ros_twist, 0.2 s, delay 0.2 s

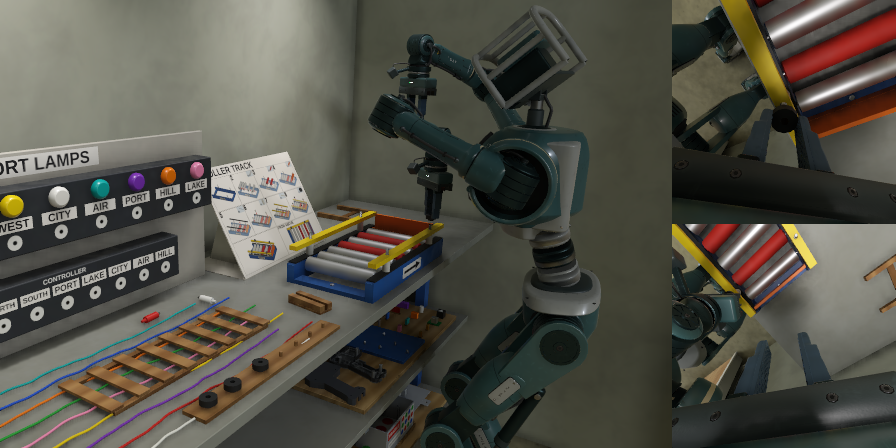R 371 -219 1207, 0 -1 -100, 83 -56 0, 32. L 277 -109 964, 0 0 -100, 69 -72 0, 27. Base. Camera -39 1488 1365, 34 -90 -27, -93 -36 4

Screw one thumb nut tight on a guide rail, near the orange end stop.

right_twist: {linear: {x: 0.000, y: 0.000, z: 0.000}, angular: {x: 0.00, y: 0.00, z: 0.00}}
right_gripper: {position: 0.032}
left_twist: {linear: {x: -0.001, y: 0.000, z: -0.007}, angular: {x: 0.00, y: 0.00, z: 0.00}}
left_gripper: {position: 0.016}
cmd_vel: {linear: {x: 0.000, y: 0.000}, angular: {z: 0.00}}
